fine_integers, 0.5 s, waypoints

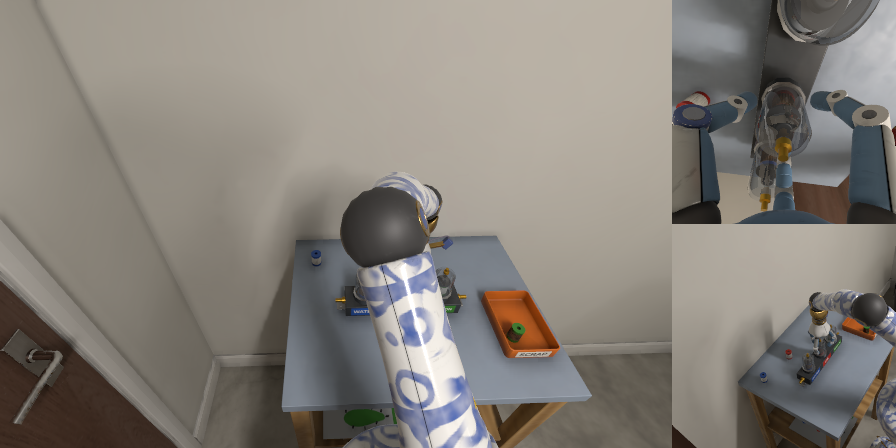R 545 -44 99, 0 1 -100, -96 29 0, 62, tips 0 -39 146, 34 19 146, -34 19 147. Base. Camera 25 148 749, 76 -2 -66, -3 -100 0
54464,-4363,9948,-18761,25163,77,6217,0,-3933,14630,3392,1946,14638,-3362,1940,14655,0,0,0

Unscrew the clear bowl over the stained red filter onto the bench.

54477,-4221,9935,-18977,24991,65,5117,0,-3352,14631,2842,1667,14638,-2801,1604,14654,-2,7,4
